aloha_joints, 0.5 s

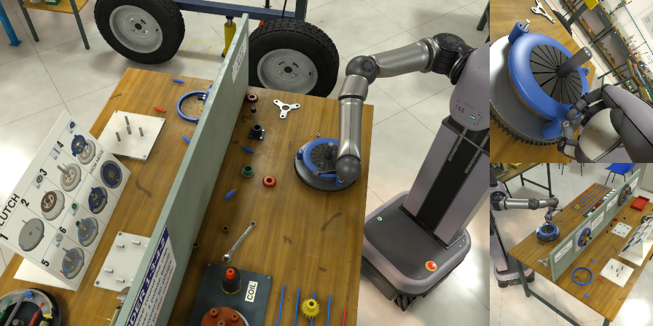R joints 94 23 59 75 110 102 10, 458 -144 79, -4 -3 -100, -80 -59 5, 3, tips 10 27 91, 16 47 93, 5 37 53, -8 36 48. Torso joints 798. Base. Camera 1230 388 1244, -37 -51 -78, -80 60 0
[1.649, 0.405, 1.034, 1.313, 1.917, 1.788, 0.183, 0.04, 0.010, 0.027, 0.091, 0.016, 0.047, 0.093, 0.005, 0.037, 0.053, -0.008, 0.036, 0.048, 0.798, 0.000, 0.000, 0.000]

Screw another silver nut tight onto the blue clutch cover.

[1.643, 0.397, 1.032, 1.303, 1.923, 1.791, 0.189, 0.13, 0.011, 0.020, 0.091, 0.015, 0.055, 0.093, 0.005, 0.037, 0.054, -0.008, 0.035, 0.049, 0.798, 0.000, 0.000, 0.000]
